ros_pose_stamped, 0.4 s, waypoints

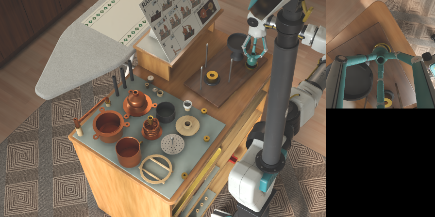R 372 -650 91, 1 -1 -100, -40 92 -1, 17, tips 0 -16 199, 13 8 199, -12 7 199. Base. Camera -146 678 1615, 37 -45 -81, -81 -58 -4
pose: {position: {x: 0.3718, y: -0.6502, z: 0.0910}, orientation: {x: -0.206, y: 0.979, z: -0.005, w: 0.002}}
gripper: {position: 0.0174}
thumb: {thumb_x: 0.0000, thumb_y: -0.0156, thumb_z: 0.1986}
index: {index_x: 0.0135, index_y: 0.0075, index_z: 0.1992}
middle: {middle_x: -0.0124, middle_y: 0.0070, middle_z: 0.1993}
base: {forward: 0.0000, left: 0.0000, turn_left: 0.000}

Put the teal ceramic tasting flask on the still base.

pose: {position: {x: 0.3701, y: -0.6473, z: 0.0878}, orientation: {x: -0.205, y: 0.979, z: 0.002, w: -0.003}}
gripper: {position: 0.0026}
thumb: {thumb_x: 0.0000, thumb_y: -0.0032, thumb_z: 0.1945}
index: {index_x: -0.0027, index_y: -0.0032, index_z: 0.1929}
middle: {middle_x: 0.0045, middle_y: -0.0037, middle_z: 0.1921}
base: {forward: 0.0000, left: 0.0001, turn_left: 0.000}
